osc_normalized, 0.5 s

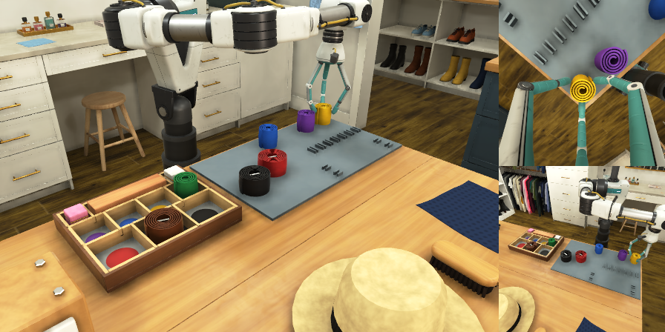R 475 157 56, 0 -10 -99, -100 1 0, 54, tips 0 -33 200, 29 17 199, -29 17 199. Base. Camera 937 -999 543, -47 73 -49, 84 54 -1

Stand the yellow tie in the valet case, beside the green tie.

[0.000, 0.000, 0.000, 0.000, 0.000, 0.000, 0.61, 0.000, 0.037, -0.012, -0.052, -0.027, -0.017, 0.051, -0.034, -0.014, 0.000, 0.000, 0.000]
